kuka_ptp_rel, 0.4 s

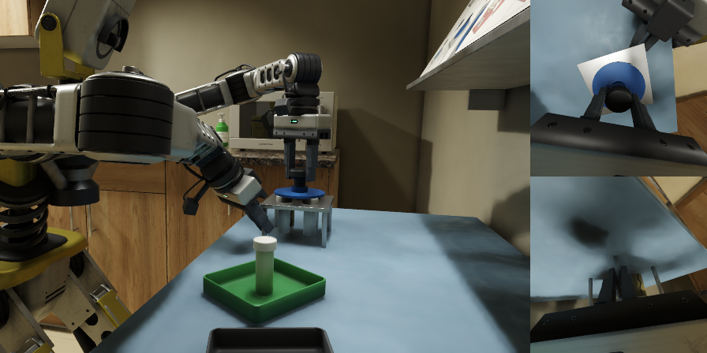R joints 93 26 -100 123 -129 62 -113, 411 38 855, 48 43 -77, -67 75 0, 10. L joints 111 25 -99 85 -71 92 -66, 476 90 951, 0 0 -100, -82 58 0, 42. Torso joints 293. Base. Camera 517 -711 1062, -14 98 -15, 99 14 2

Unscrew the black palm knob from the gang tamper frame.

R: PTP_REL {A1 0.04, A2 0.03, A3 0.04, A4 0.00, A5 0.09, A6 -0.01, A7 -0.04}
R: GRIP(0.0)
L: PTP_REL {A1 3.25, A2 -0.91, A3 -4.69, A4 -0.25, A5 3.32, A6 -2.73, A7 45.48}
L: GRIP(29.9)
